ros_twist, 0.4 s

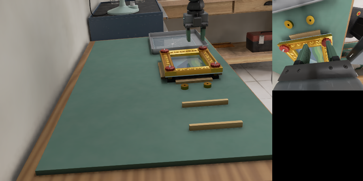R 499 -75 111, 0 0 -100, -96 -30 0, 48. Base. Camera 359 1165 448, 30 -86 -42, -95 -29 -8

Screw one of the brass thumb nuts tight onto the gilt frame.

twist: {linear: {x: 0.066, y: -0.113, z: -0.062}, angular: {x: 0.00, y: 0.00, z: 0.00}}
gripper: {position: 0.048}
cmd_vel: {linear: {x: 0.000, y: 0.000}, angular: {z: 0.000}}
